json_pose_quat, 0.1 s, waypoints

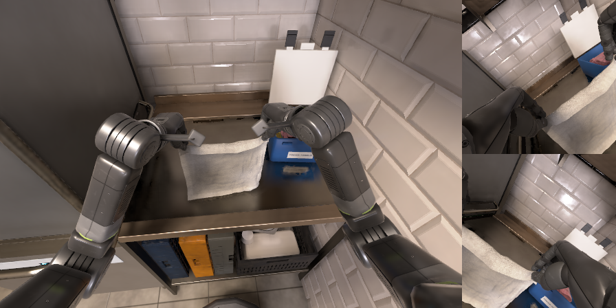R 490 -143 1113, 29 11 -95, 95 11 31, 0, tips 16 39 125, 22 54 127, 2 48 126, -13 47 121, -28 49 109. L 480 82 1108, 30 -11 -95, -94 11 -31, 0, tips 18 -37 125, 21 -53 126, 8 -50 126, -13 -47 122, -28 -49 110. Base. Head -6 46. Camera 73 -9 1475, 69 -7 -72, -10 -100 0
{"right": {"position": [0.490, -0.143, 1.113], "rotation": [0.075, 0.651, 0.742, 0.140], "gripper": 0.000, "thumb": [0.016, 0.039, 0.125], "index": [0.022, 0.054, 0.127], "middle": [0.002, 0.048, 0.126], "ring": [-0.013, 0.047, 0.121], "little": [-0.028, 0.049, 0.109]}, "left": {"position": [0.480, 0.082, 1.108], "rotation": [0.078, -0.651, 0.742, -0.141], "gripper": 0.000, "thumb": [0.018, -0.037, 0.125], "index": [0.021, -0.053, 0.126], "middle": [0.008, -0.050, 0.126], "ring": [-0.013, -0.047, 0.122], "little": [-0.028, -0.049, 0.110]}, "base": [0.000, 0.000, 0.000], "head": [-0.098, 0.798]}

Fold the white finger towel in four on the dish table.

{"right": {"position": [0.525, -0.143, 1.097], "rotation": [0.076, 0.650, 0.740, 0.155], "thumb": [0.020, 0.078, 0.104], "index": [0.018, 0.028, 0.114], "middle": [0.005, 0.037, 0.119]}, "left": {"position": [0.513, 0.082, 1.094], "rotation": [0.081, -0.650, 0.739, -0.159], "thumb": [0.020, -0.076, 0.105], "index": [0.018, -0.029, 0.115], "middle": [0.005, -0.038, 0.120], "ring": [-0.013, -0.048, 0.122], "little": [-0.028, -0.050, 0.110]}, "head": [-0.083, 0.800]}
